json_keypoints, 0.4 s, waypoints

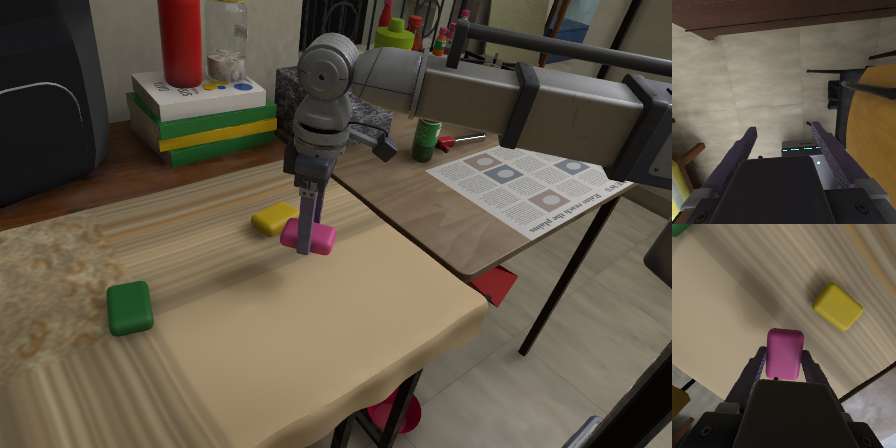R 416 -613 845, 0 0 -100, -76 -64 0, 49. L 793 170 846, 0 0 -100, 0 -100 0, 80. Camera 753 -210 1259, -55 -58 -60, -78 61 13
{"right": {"points": [416.6, -612.7, 965.3, 442.9, -590.7, 845.2, 390.1, -635.2, 845.4]}, "left": {"points": [793.3, 169.4, 965.6, 793.2, 119.6, 845.6, 793.2, 219.6, 845.7]}}

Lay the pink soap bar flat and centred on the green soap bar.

{"right": {"points": [536.5, -631.6, 965.2, 564.5, -625.5, 845.2, 508.6, -638.3, 845.2]}, "left": {"points": [792.8, 169.3, 965.8, 792.8, 119.4, 845.8, 792.8, 219.4, 845.8]}}
